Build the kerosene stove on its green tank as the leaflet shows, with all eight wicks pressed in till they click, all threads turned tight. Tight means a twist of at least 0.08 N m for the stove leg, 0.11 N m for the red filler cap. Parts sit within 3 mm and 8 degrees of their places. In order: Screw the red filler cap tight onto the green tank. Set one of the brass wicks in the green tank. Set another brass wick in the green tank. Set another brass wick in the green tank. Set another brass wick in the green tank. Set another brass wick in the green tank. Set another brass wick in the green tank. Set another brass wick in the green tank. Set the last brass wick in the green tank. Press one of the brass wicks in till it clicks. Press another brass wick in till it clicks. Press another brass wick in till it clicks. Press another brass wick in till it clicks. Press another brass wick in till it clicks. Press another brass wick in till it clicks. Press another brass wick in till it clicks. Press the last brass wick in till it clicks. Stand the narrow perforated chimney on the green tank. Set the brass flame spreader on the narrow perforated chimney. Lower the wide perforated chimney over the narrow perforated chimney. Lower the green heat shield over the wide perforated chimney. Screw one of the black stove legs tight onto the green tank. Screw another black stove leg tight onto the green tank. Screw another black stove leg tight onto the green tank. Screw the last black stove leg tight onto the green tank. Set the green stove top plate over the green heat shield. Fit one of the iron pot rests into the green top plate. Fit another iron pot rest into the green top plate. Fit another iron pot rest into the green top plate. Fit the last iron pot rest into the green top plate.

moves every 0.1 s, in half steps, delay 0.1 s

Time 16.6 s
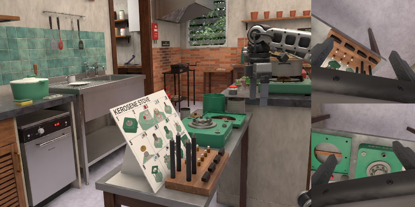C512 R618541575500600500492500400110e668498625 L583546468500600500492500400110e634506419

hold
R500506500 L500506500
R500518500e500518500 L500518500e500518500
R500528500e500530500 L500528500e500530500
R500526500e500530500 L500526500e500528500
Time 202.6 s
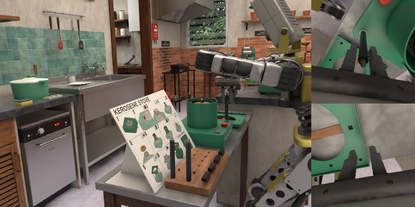C512 R616586658500600500545500589026e687524669 L588569584500600500400500494024e550513522

L501498498500394500500e505478498
L500500500500394500500
L500500500500392500500
L500500500500392500500e507478498
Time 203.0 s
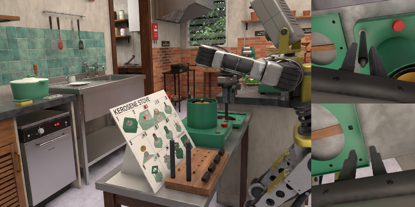C512 R616586658500600500545500589026e687524669 L588568584500600500436500423024e551508522

L500500500500392500500
L500498500500392500500
L500500500500392500500e510474497
L502500501500392500500
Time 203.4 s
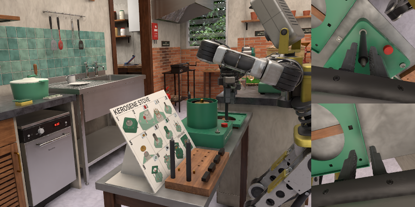C512 R616586658500600500545500589026e687524669 L588568584500600500513500401024e553503522

L500500500500408500476
L500500500500486500500
L501500498500566500500
L500500500500602500500e490520499
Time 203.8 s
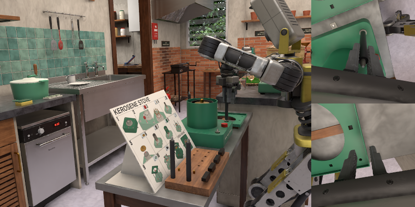C512 R616586658500600500545500589026e687524669 L588568584500600500545500411015e554500521

L500500500500610500500
L500500500500610500500
L500500500501610498500
L500500500501610498500e494518500
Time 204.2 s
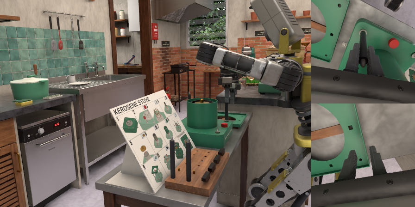C512 R616586658500600500545500589026e687524669 L588568584500600500475500403015e552505522

L500500500500610500500
L500500500500610500500
L500500500500610500500
L500500500500610500500
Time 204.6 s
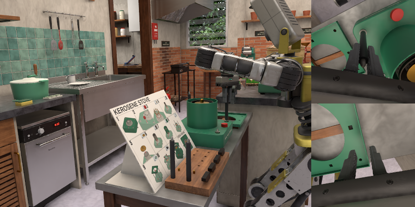C512 R616586658500600500545500589026e687524669 L588568584500600500411500454015e551510522

L500500500500608500500e497512501
L500500500500608500500
L500500500500610500500
L500500500500610500500
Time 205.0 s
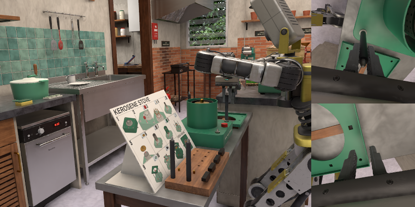C512 R616586658500600500545500589026e687524669 L588568584500600500406500535015e550514522

L500500500500610500500e499510502
L500500500500610500500
L500500500500610500500
L500500500500610500500
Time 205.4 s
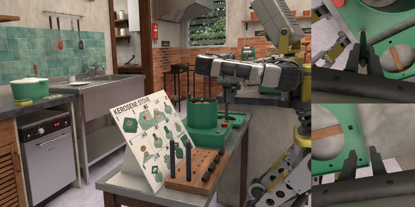C512 R616586658500600500545500589026e687524669 L588568584500600500473500596015e549517522

L500500500500610500500
L500500500500610500500e499508502
L500500500500610500500
L500500500500610500500
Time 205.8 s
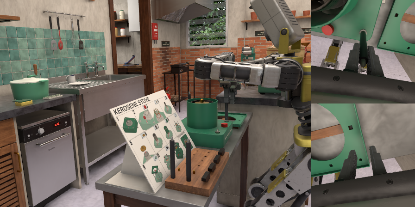C512 R616586658500600500545500589026e687524669 L588569584500600500554500584015e549520523

L500500500500608500500
L501500498500608500500e500504500
L501500498500610500500
L500500500500610500500
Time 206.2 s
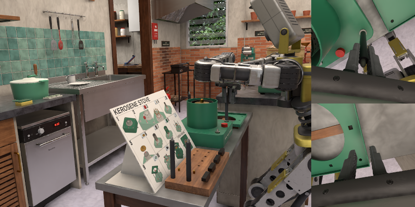C512 R616587658500600500545500589026e687524669 L588569584500600500598500517015e549522523

L500500500500602500500
L500500500500564500500
hold
L500500500500504500500
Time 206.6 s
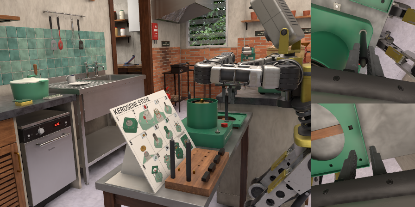C512 R616586658500600500545500589026e687524669 L588569584500600500591500459015e549524524

hold
hold
L500500500500452500510
L500500500500406500509e501486498
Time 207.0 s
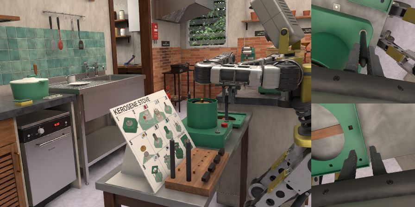C512 R616586658500600500545500589026e687524669 L588569584500600500591500458015e549525524

L500500500500392500500
L500500500500390500500
L500500500500390500500
L500500500500390500500
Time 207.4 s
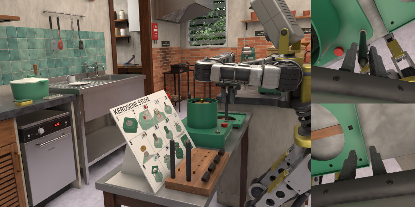C512 R616586658500600500545500589026e687525669 L588569584500600500590500543024e549522523

L500500500500390500500e499484496
L501500498500390500500
L500500500500392500500
L500500500500392500500
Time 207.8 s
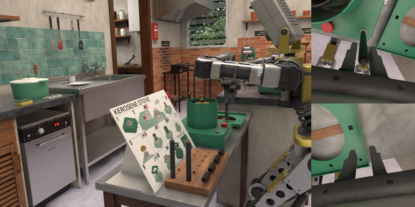C512 R616586658500600500545500589026e687524669 L588569584500600500529500596024e549520523

L500498500500390500500e503482499
L500500500500390500500
L500500500500390500500
L500500500500390500500
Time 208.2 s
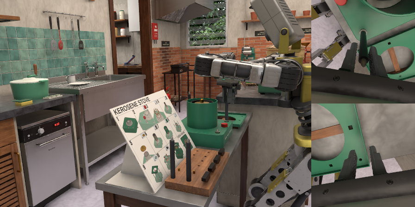C512 R616586658500600500545500589026e687524669 L588569584500600500449500586024e549517523

L500500500500390500500e503484499
L500500500500390500500
L500500500500390500500
L500500500500390500500e503480497
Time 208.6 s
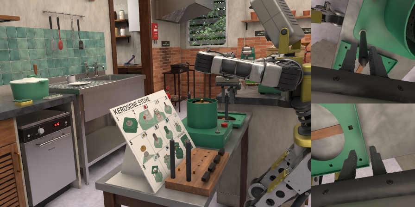C512 R616586658500600500545500589026e687524669 L588569584500600500402500519024e550514522

L500500500501390498500
L500500500501390498500
L498500499500392500500e505478498
L500500500500392500500
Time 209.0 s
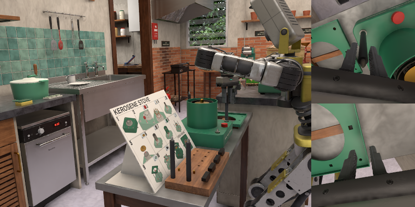C512 R616586658500600500545500589026e687524669 L588569584500600500420500440024e550510522

L502500501500390500500
L500500500500390500500
L500498500500390500500e508474496
L500498500500390500500
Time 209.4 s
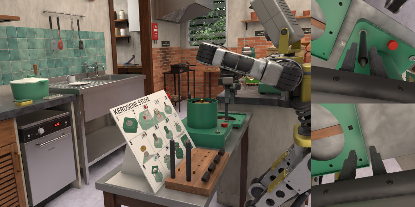C512 R616586658500600500545500589026e687524669 L588569584500600500491500400024e552506522

L500500500500390500500
L500502500500406500476e509478499
L500500500500484500500
L500500500500566500500
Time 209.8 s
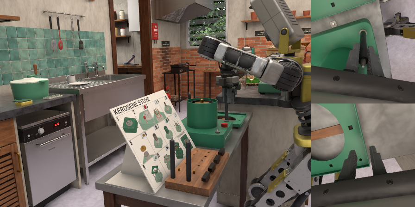C512 R616586658500600500545500589026e687524669 L588569584500600500557500418015e554500521

L500500500500602500500
L500500500500610500500e492520499
L500500500500610500500
L500500500500610500500
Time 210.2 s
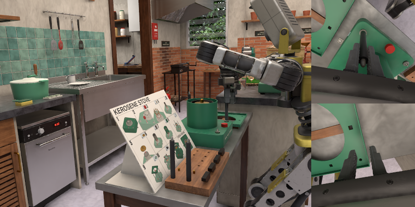C512 R616586658500600500545500589026e687524669 L588569584500600500485500401015e552504522

L500500500500610500500
L500500500500610500500e495520502
L500500500500610500500
L500500500500610500500
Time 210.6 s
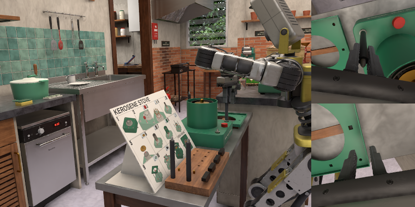C512 R616586658500600500545500589026e687524669 L588569584500600500416500445015e551509522

L500500500500608500500e497514501
L500500500500608500500
L500500500500610500500
L500500500500610500500
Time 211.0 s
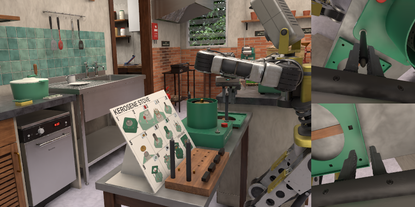C512 R616586658500600500545500589026e687524669 L588569584500600500403500525015e550513522

L500500500500610500500e497512501
L500500500500610500500
L500500500500610500500
L500500500500610500500
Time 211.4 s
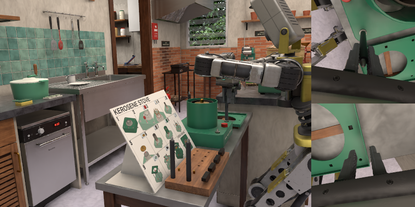C512 R616586658500600500545500589026e687524669 L588569584500600500453500588015e549517522

L500500500500610500500e499510502
L500500500500610500500
L500500500500610500500
L500500500500610500500
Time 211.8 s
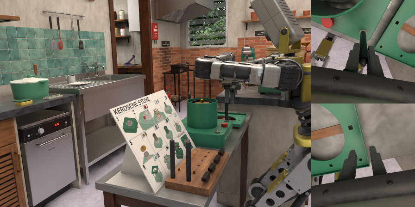C512 R616586658500600500545500589026e687524669 L588569584500600500535500594015e549520523

L500500500500608500500e500504500
L500500500500608500500
L500500500500610500500
L500500500500610500500
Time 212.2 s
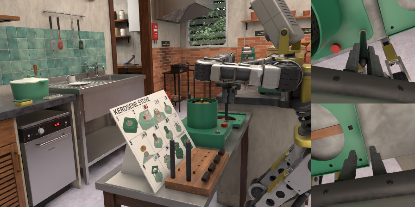C512 R616586658500600500545500589026e687525669 L588569584500600500593500538015e549522523

L500500500500610500500
L500500500500602500500e500502500
L500500500500564500500
L500500500500522500500
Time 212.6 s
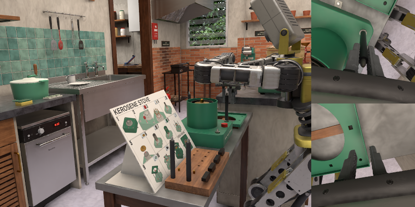C512 R616586658500600500545500589026e687525669 L588569584500600500595500468015e549524524

hold
hold
L500500500500454500510
L500500500500408500509
